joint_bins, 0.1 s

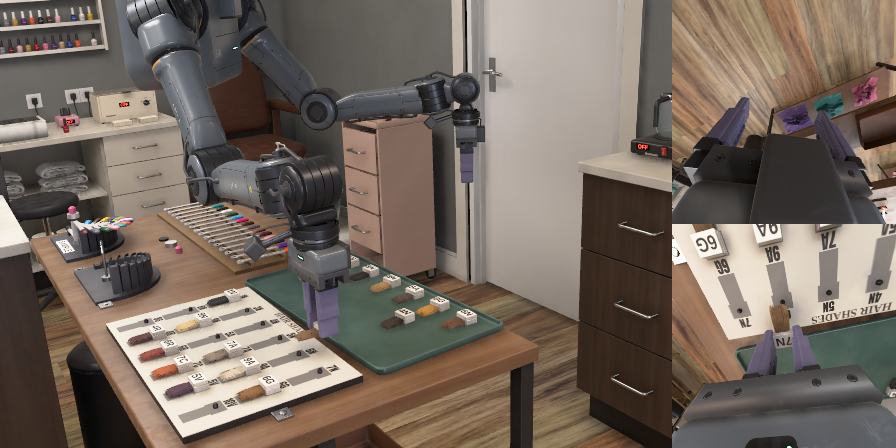R joints 21 23 49 73 -5 -103 -85, 386 -681 54, 0 1 -100, -60 80 1, 25. L joints 34 -3 -7 67 5 -101 2, 613 183 56, 0 0 -100, 0 -100 0, 94. Torso joints 545. Base. Camera 573 -1651 511, -15 94 -30, 99 14 -7

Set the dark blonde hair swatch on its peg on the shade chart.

134 138 127 110 126 135 126 3 128 128 128 128 128 128 128 255 128 128 128 128
